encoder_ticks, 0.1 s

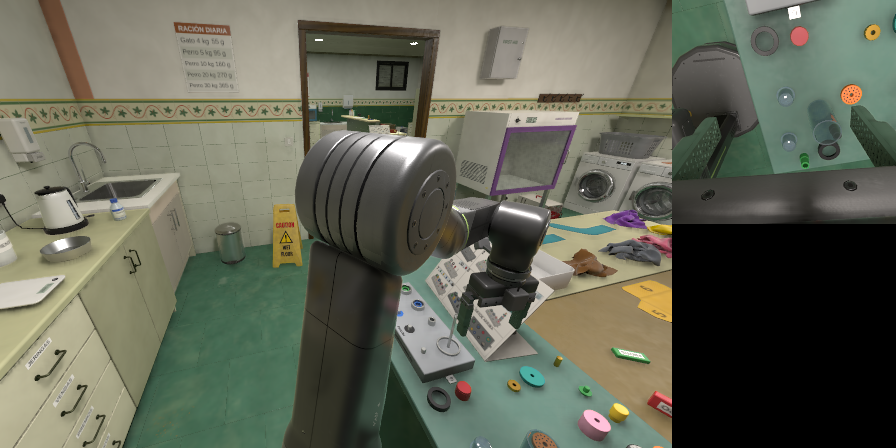R joints 53 20 82 0 78 -53, 277 -394 306, 0 0 -100, 0 -100 0, 110. Torso joints 472. Base. Head -9 25. Camera -77 -17 727, 89 -15 -42, -16 -99 0
2649,2278,2978,2048,2937,1447,110,472,0,0,2048,1941,2332

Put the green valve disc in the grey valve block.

2649,2278,2978,2048,2937,1447,110,472,52,-3,2048,1941,2332
